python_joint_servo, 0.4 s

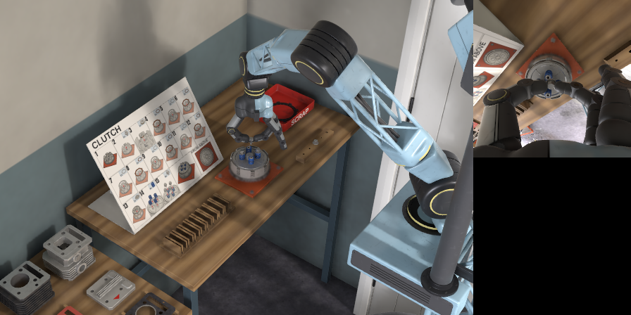R joints -42 38 -56 112 42 52 98, 663 8 118, 1 2 -100, -69 -72 -2, 12, tips 0 -20 158, 30 94 177, 0 15 160, -30 95 176. Torso joints 487. Base. Camera -359 1367 1486, 48 -60 -65, -78 -63 1
arm.servo_j([-0.740, 0.669, -0.971, 1.951, 0.736, 0.908, 1.717])
arm.gripper.move(0.012)
arm.move_thumb(0.000, -0.020, 0.158)
arm.move_index(0.030, 0.094, 0.177)
arm.move_middle(0.000, 0.015, 0.160)
arm.move_ring(-0.030, 0.095, 0.176)
torso.move(0.487)
base.move(0.000, 0.000, 0.000)

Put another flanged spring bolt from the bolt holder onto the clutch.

arm.servo_j([-0.735, 0.675, -0.956, 1.947, 0.748, 0.898, 1.710])
arm.gripper.move(0.000)
arm.move_thumb(0.000, -0.017, 0.156)
arm.move_middle(0.000, 0.009, 0.157)
arm.move_ring(-0.030, 0.096, 0.176)
